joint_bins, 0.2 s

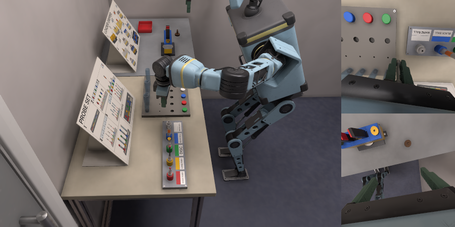R joints 24 110 19 113 115 -96 28, 380 -440 218, 0 0 -100, 0 -100 0, 110. L joints 141 51 -118 96 -76 80 30, 532 317 87, 0 0 -100, 18 98 0, 11. Torso joints 404. Base. Camera 516 1237 935, -1 -71 -70, -100 2 0

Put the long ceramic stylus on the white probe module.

128 128 128 128 128 128 128 255 130 134 126 130 127 128 200 0 128 128 128 128
